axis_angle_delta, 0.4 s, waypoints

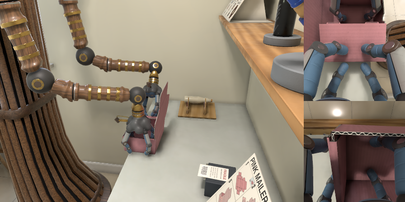R 535 -65 780, 0 2 -100, 70 71 2, 99, tips 0 -59 179, 59 -1 178, 0 60 179, -60 0 179. L 544 140 861, -2 -61 -79, -73 -53 43, 49, tips 0 34 179, 32 -1 177, 0 -34 178, -35 0 178. Base. Camera 803 -1080 1490, -18 90 -40, 98 19 -2

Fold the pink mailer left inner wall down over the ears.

right position: -0.2 -0.3 -0.8; rotation: -1.00 0.01 -0.01 1.7; gripper: 8.4; thumb: 0.0 0.0 0.0; index: -0.3 0.3 0.1; middle: 0.2 -0.4 0.0; ring: 0.1 0.0 0.0
left position: 0.2 -0.2 -0.3; rotation: 0.91 0.37 0.20 0.6; gripper: 4.9; thumb: 0.0 0.0 0.0; index: 0.6 0.2 0.3; middle: 0.0 0.0 0.0; ring: 0.0 0.0 0.0
base: 0.0 0.0 0.0
